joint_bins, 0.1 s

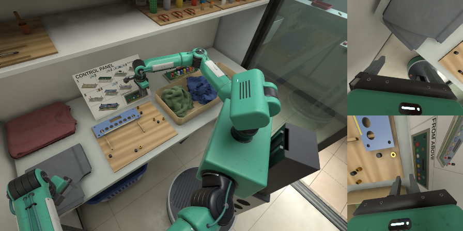R joints 94 43 -94 88 -87 89 -18, 656 -265 945, -1 0 -100, 89 -46 -1, 24. L joints 116 64 -112 95 101 -90 29, 584 443 1021, 1 0 -100, 0 -100 0, 110. Torso joints 584. Base. Camera 180 417 1752, 20 -59 -78, -91 -40 6

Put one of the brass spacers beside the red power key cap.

125 121 128 127 126 125 134 56 128 128 128 128 128 128 128 255 128 128 128 128
